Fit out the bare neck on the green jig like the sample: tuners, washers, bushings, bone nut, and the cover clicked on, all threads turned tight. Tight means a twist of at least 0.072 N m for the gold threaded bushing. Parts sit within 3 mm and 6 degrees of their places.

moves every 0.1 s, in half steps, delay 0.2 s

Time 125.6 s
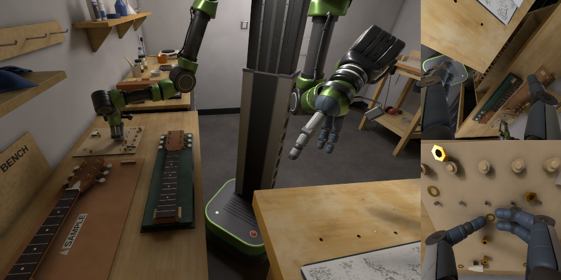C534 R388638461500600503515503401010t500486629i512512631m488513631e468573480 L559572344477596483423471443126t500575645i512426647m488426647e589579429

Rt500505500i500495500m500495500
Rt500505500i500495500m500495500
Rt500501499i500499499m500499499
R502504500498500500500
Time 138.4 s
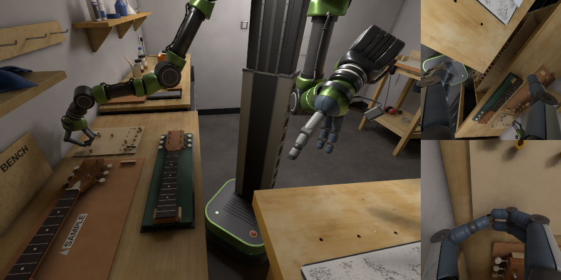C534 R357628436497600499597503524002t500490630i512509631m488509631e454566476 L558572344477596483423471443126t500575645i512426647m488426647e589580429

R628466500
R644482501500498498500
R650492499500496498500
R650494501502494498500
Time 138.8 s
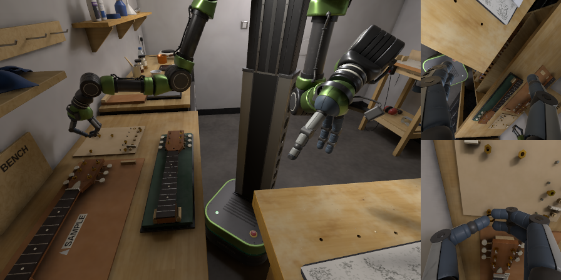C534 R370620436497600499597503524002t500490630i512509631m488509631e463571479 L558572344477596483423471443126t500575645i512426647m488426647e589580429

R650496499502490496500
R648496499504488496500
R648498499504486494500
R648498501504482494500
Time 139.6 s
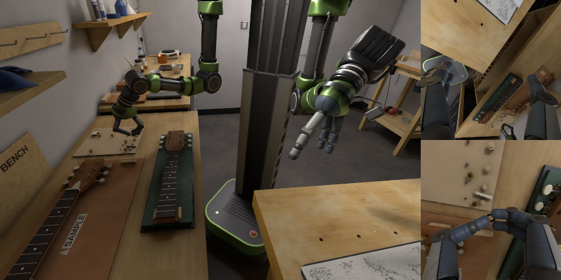C534 R420618435501600503592498538002t500490630i512509631m488509631e499580496 L559572344477596483423471443126t500575645i512426647m488426647e589579429

R646496499507464486500
R646498499507460486500
R646498499507456484500
R642500499507454482500
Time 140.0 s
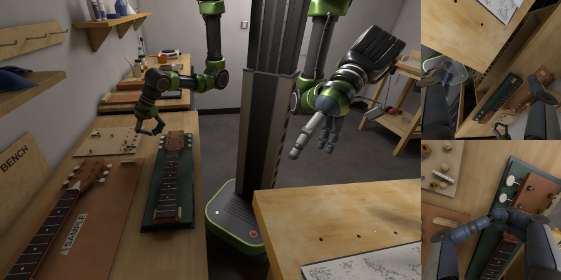C534 R443618435505600508583491555002t500490630i512509631m488509631e507579507 L559572344477596483423471443126t500575645i512426647m488426647e589579429

R616512499507460482500
R584526501505470486500
R548532501
R522528501500492494500
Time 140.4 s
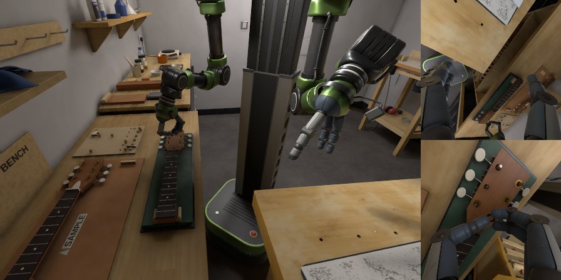C534 R461618435510599513570484570002t500490630i512509631m488509631e509577513 L559572344477596483423471443126t500575645i512426647m488426647e589579429

R508518501
R502510500
hold
hold
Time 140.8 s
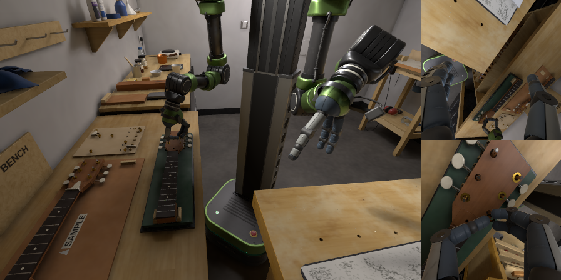C534 R465623435513598514565481573002t500490630i512509631m488509631e509577516 L559572344477596483423471443126t500575645i512426647m488426647e589579429

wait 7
R500500504
hold
hold
hold
R502502502
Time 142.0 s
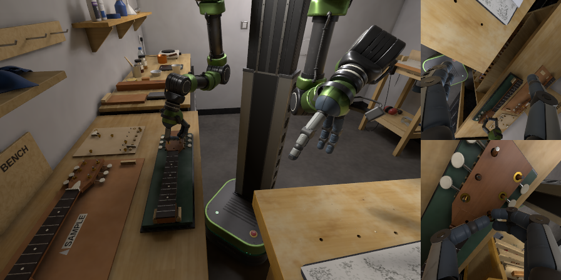C534 R465623435513598514565481573002t500490630i512509631m488509631e509577516 L559572344477596483423471443126t500575645i512426647m488426647e589579429

R504504502500498502500
R504510502
R502516502
R502520502
R502520502
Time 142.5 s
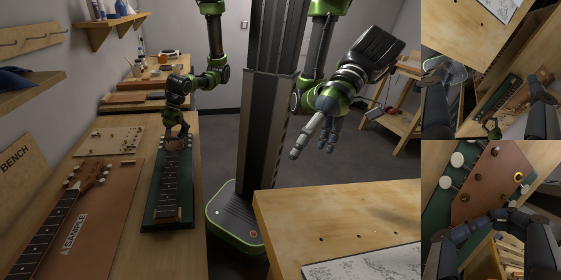C534 R466624435512598514565481574002t500490630i512509631m488509631e509577516 L559572344477596483423471443126t500575645i512426647m488426647e589579429

R500516500
R500512500
hold
hold
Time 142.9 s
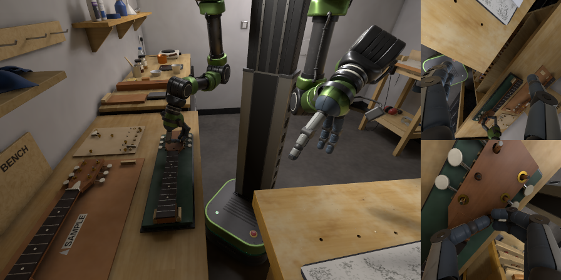C534 R466627435512598514565481574002t500490630i512509631m488509631e509577517 L559572344477596483423471443126t500575645i512426647m488426647e589579429

hold
hold
hold
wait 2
R502500502500500498500
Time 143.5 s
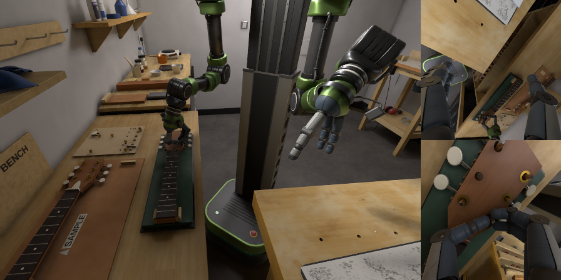C534 R466628435512598514565481574002t500490629i512509631m488509631e509577517 L559572344477596483423471443126t500575645i512426647m488426647e589579429

R504498502
R504500502
hold
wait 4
R500500502
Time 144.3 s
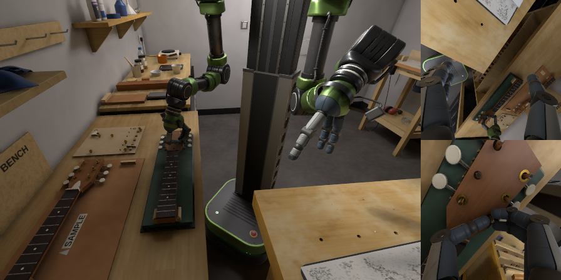C534 R466628435513598514565481574002t500490629i512509631m488509631e509577516 L559572344477596483423471443126t500575645i512426647m488426647e589579429

hold
hold
Rt500501499m500499500
Rt500500501i500499500m500499500
Rt500498500i500502500m500502500
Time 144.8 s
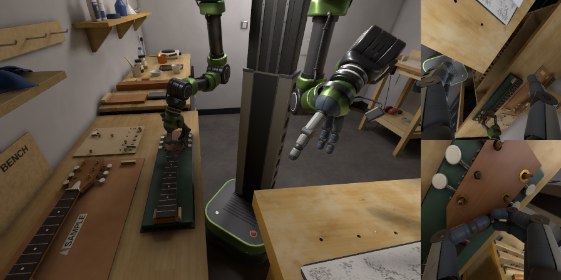C534 R466628435513598514565481574002t500490629i512509631m488509631e509577516 L559572344477596483423471443126t500575645i512426647m488426647e589579429

Rt500497500i500503500m500503500
Rt500495500i500505500m500505500
Rt500495500
Rt500495501i500503500
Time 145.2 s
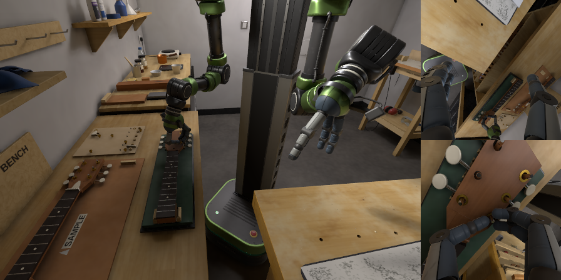C534 R466628435513598514565481574005t500488629i512511631m488511631e509577516 L559572344477596483423471443126t500575645i512426647m488426647e589579429

hold
R500488502t500497501
R500464502t500497501
R494436508500504500500t500499501m500501500
R479412517502510502500t500501500
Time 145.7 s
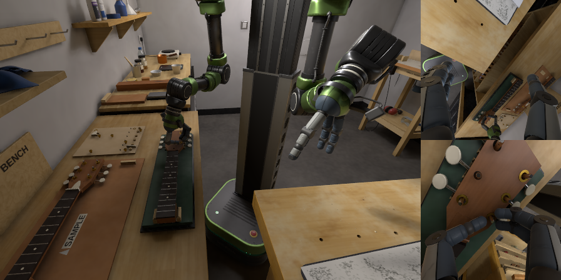C534 R466627435513598514565481574014t500484629i512515631m488514631e509577516 L559572344477596483423471443126t500575645i512426647m488426647e589579429

R458414533504528504500m500500499
R435438548505552508500
R422468559507576512500
R420488559509590515500
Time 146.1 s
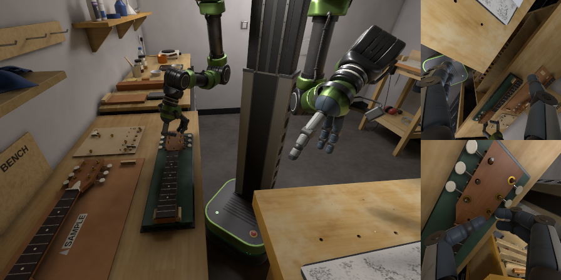C534 R463616437513598514568481570014t500484630i512515631m488515631e509577515 L559572344477596483423471443126t500575645i512426647m488426647e589579429

R426496555509596517500
R433498548509598517500
R439498544509598517500
R445498541507598516500
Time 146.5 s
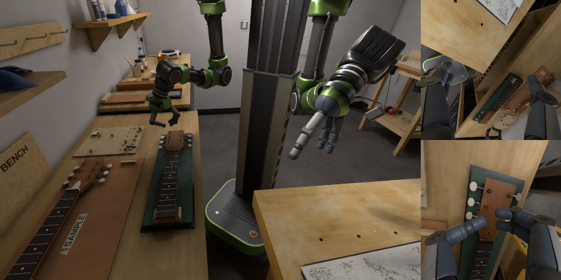C534 R450612446512598512595485527013t500484630i512515631m488514630e510578510 L559572344477596483423471443126t500575645i512426647m488426647e589579429

R449498539503598520500
R454498535494596526500
R460498534486592533500
R464498532478588539500
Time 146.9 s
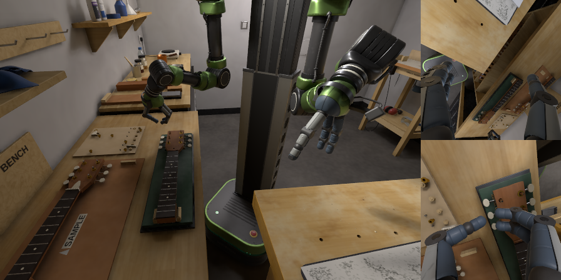C534 R442612452510599510598492481013t500484630i512515631m488514630e507579506 L559572344477596483423471443126t500575645i512426647m488426647e589579429

R468498532471584542500
R470498530467582544500
R472498528463582544500
R470500528459582542500
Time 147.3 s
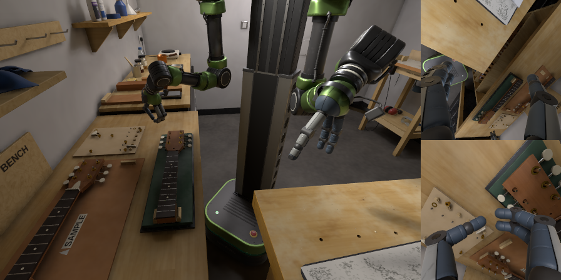C534 R435612456493600498577504436013t500484630i512515631m488514630e509578508 L559572344477596483423471443126t500575645i512426647m488426647e589579429

R470500528456582535500
R470500528452582531500
R470500528450582525500
R470500528449582519500
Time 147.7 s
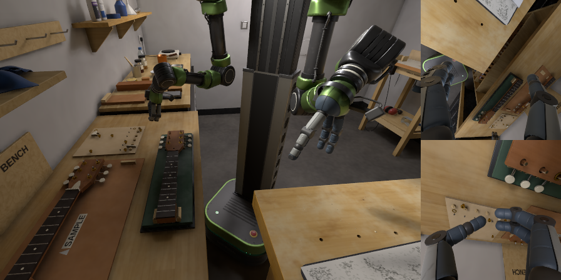C534 R429612461465592485536499407013t500484630i512515631m488514630e516577513 L559572344477596483423471443126t500575645i512426647m488426647e589579429

R468500528447584513500
R468498526445584509500
R466498526444582502500
R466498526442582498500
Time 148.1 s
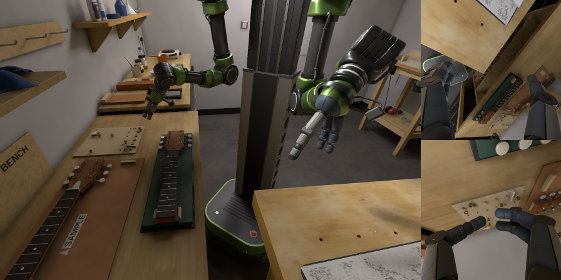C534 R425612464449584481498476403013t500484630i512515631m488514630e518576512 L559572344477596483423471443126t500575645i512426647m488426647e589579429

R466498526442580496500
R468500526440580494500
R468500526440578492500
R468498524439578488500
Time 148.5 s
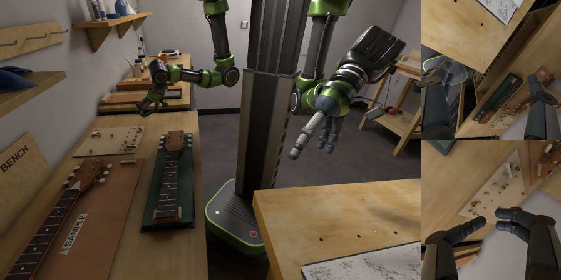C534 R419612468440577481458449425013t500484630i512515631m488514630e519577508 L559572344477596483423471443126t500575645i512426647m488426647e589579429

R468498524439578486500
R468498524439578484500
R470500524439576484500
R470498524439576482500
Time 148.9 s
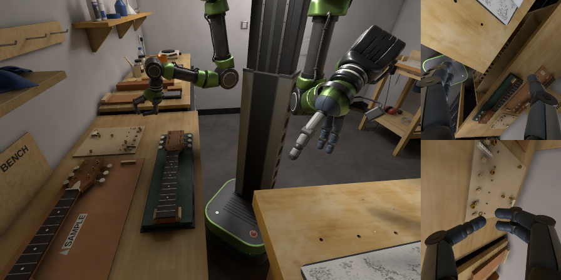C534 R413612472435574483430433476013t500484630i512515631m488514630e517578501 L559572344477596483423471443126t500575645i512426647m488426647e589579429

R471496522439576482500
R471496522441576478500
R471498522441578476500
R471498522443578474500
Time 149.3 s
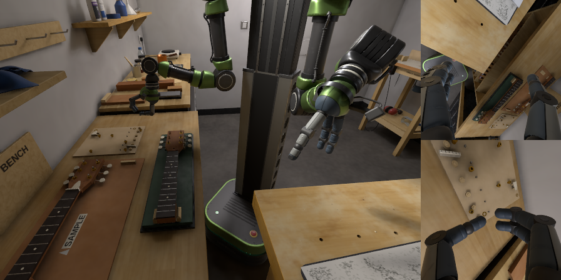C534 R409612475436575485424439522013t500484630i512515631m488514630e515578498 L559572344477596483423471443126t500575645i512426647m488426647e589579429

R473500522446578471500
R473498520450578467500
R473500520454578461500
R473504518459578457500
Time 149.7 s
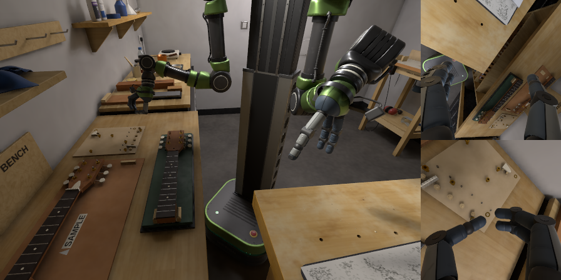C534 R404612479441580488440467573013t500484630i512515631m488514630e509579496 L559572344477596483423471443126t500575645i512426647m488426647e589579429

R475512516471572448500
R479524513484558435500
R483546509497540426500
R488572505505522422500
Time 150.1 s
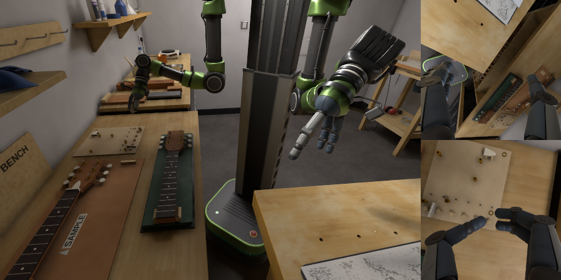C534 R400612481455589491468493594013t500484630i512515631m488514630e503579496 L559572344477596483423471443126t500575645i512426647m488426647e589579429

R492588503508510436500
R498590502507504458500
R502576502
R504554500
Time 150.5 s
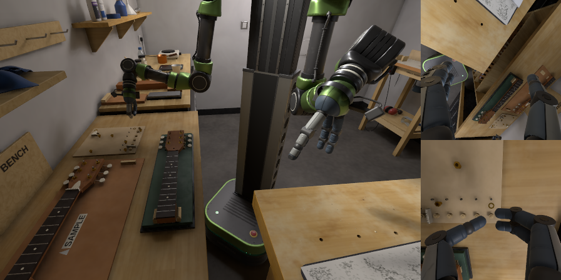C534 R398625482495600496485503599013t500484630i512515631m488514630e483578497 L558572344477596483423471443126t500575645i512426647m488426647e589579429

R504532500
R502518500
hold
hold
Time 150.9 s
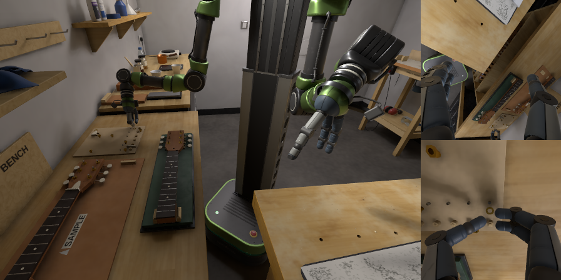C534 R398633482501600497485503599013t500484630i512515631m488514630e481578497 L558572344477596483423471443126t500575645i512426647m488426647e589579429

hold
hold
hold
hold
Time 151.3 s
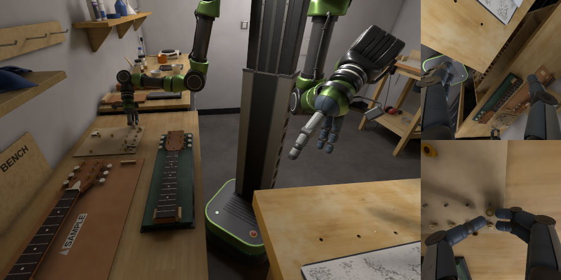C534 R398634482501600497485503599013t500484630i512515631m488514630e482578497 L558572344477596483423471443126t500575645i512426647m488426647e589579429

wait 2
R502504500
R500510500
R500516500498498500500
R500518500
R500516500
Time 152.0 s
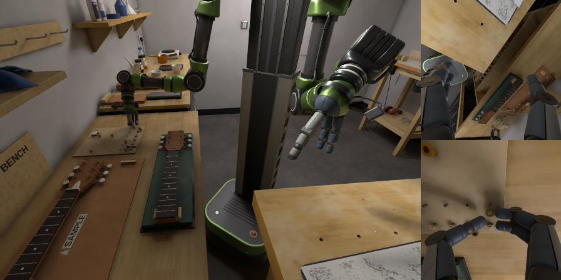C534 R398635482501600497485503599013t500484630i512515631m488514630e482578497 L558572344477596483423471443126t500575645i512426647m488426647e589579429

hold
hold
hold
hold
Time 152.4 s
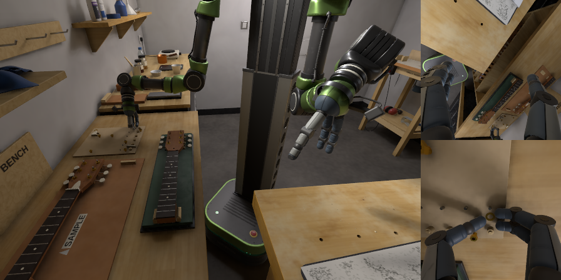C534 R398638482501600497485504599013t500484630i512515631m488514630e481578497 L558572344477596483423471443126t500575645i512426647m488426647e589579429

hold
R502500502
R502502500502502502500
hold
R502502500
R502502502
hold
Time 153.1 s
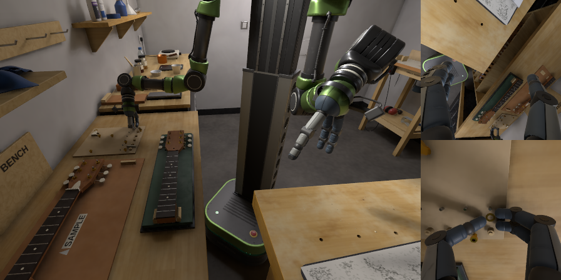C534 R398638482500600497485503599013t500484629i512515631m488514630e481578497 L559572344477596483423471443126t500575645i512426647m488426647e589579429

hold
Rt500504501i500495500m500495500
hold
Rt500505500i500495500m500495500
R502502502t500505500i500495500m500495500
Rt500505500i500495500m500495500
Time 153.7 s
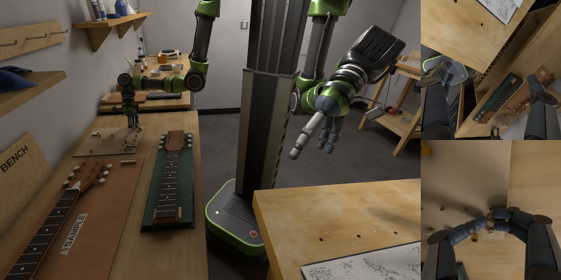C534 R398638482500600497485503599006t500487630i512510631m488510630e482578497 L559572344477596483423471443126t500575645i512426647m488426647e589579429

Rt500505500i500495500m500495500
R502502504t500501499i500499499m500499499
Ri500499498
hold
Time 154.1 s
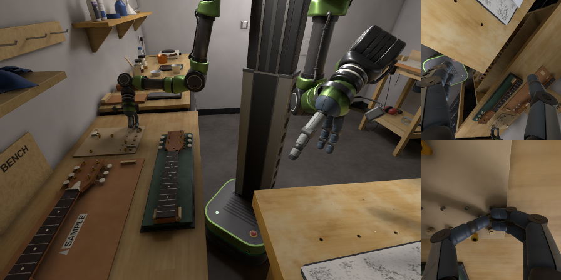C534 R398638482500600497485503599002t500489630i512508632m488507631e482578497 L559572344477596483423471443126t500575645i512426647m488426647e589579429

Rm500501500
R502498502
R502478502
R502454502t500502499m500499499
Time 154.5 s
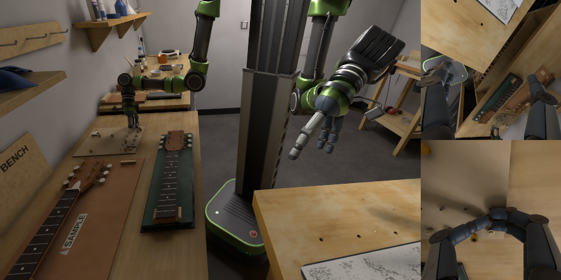C534 R398638482500600497485503599002t500488629i512508630m488508631e482578497 L558572344477596483423471443126t500575645i512426647m488426647e589579429

R504416498498498500500
R512392493
R544404471500492500500i500499500
R580434445502486502500
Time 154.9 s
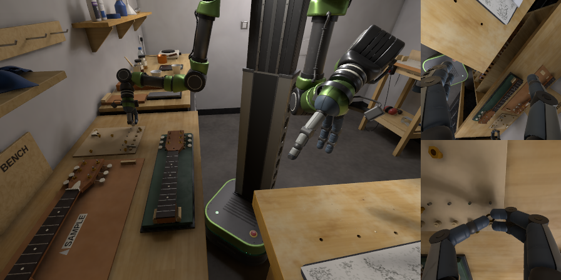C534 R398630482500600497485503599002t500489629i512508630m488508630e482578497 L558572344477596483423471443126t500575645i512426647m488426647e589580429

R609468425506478504500
R622484415506470506500
R626492414508460506500
R626494414510454507500
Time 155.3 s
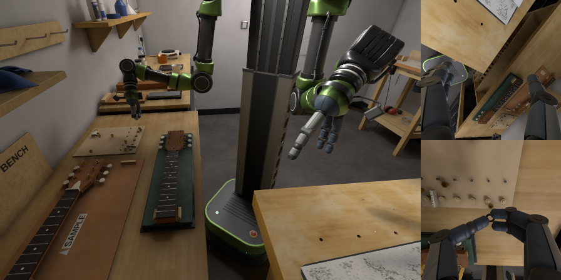C534 R412620472498600499475500597002t500489629i512508631m488508630e494579496 L558572344477596483423471443126t500575645i512426647m488426647e589579429

R626496414511446509500
R624496414513442509500
R624496414515436509500
R622498415516432507500
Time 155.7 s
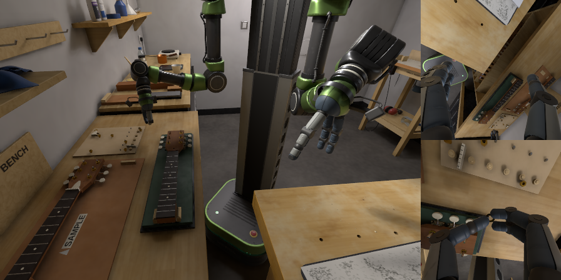C534 R432619458493600505450492586002t500489629i512508631m488508630e507579499 L559572344477596483423471443126t500575645i512426647m488426647e589579429

R605506428516438505500
R582516445514450503500
R550520467508470502500
R525522484504484500500
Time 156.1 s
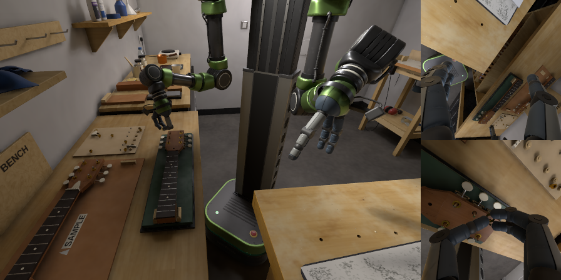C534 R449619445486598510425483564002t500489629i512508631m488508630e509579504 L559572344477596483423471443126t500575645i512426647m488426647e589579429

R510516497
R502512500
hold
hold
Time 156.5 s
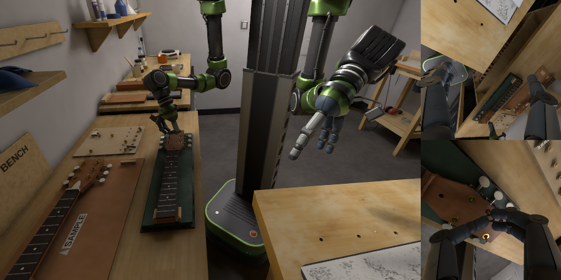C534 R452622443485598511421481558002t500489629i512508631m488508630e509579505 L559572344477596483423471443126t500575645i512426647m488426647e589579429

hold
hold
R502498502
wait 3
R502502502
R504508504500502502500
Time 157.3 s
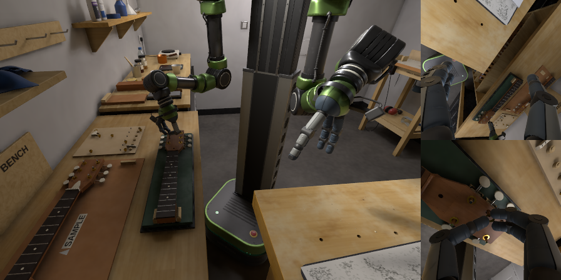C534 R452623443485598511421481558002t500489629i512508631m488508630e509579505 L559572344477596483423471443126t500575645i512426647m488426647e589579429

R504514504
R504518504
R502520502
R502520500
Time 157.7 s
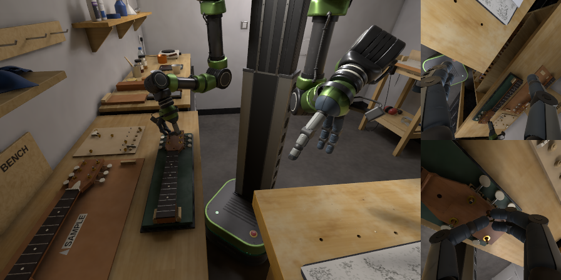C534 R452624444485598511421481558002t500489629i512508631m488508630e509579506 L559572344477596483423471443126t500575645i512426647m488426647e589579429

R502516500
R502512500
hold
hold
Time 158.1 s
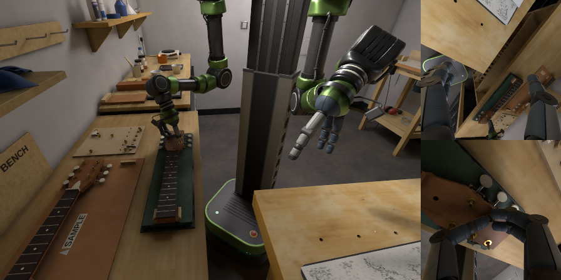C534 R452627443485598511421481559002t500489629i512508631m488508630e510578506 L559572344477596483423471443126t500575645i512426647m488426647e589579429

hold
R502500502
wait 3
R500498502
R500496502500498500500
R500498502
hold
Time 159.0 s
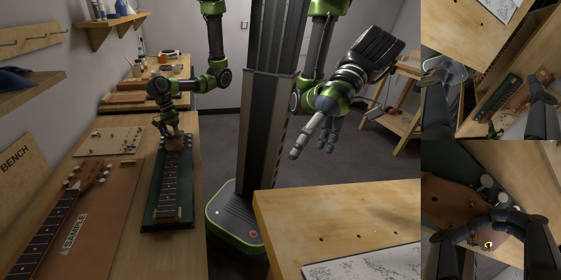C534 R452628443484598511421481559002t500489629i512508631m488508630e510578506 L559572344477596483423471443126t500575645i512426647m488426647e589579429

hold
R500500504
hold
hold
hold
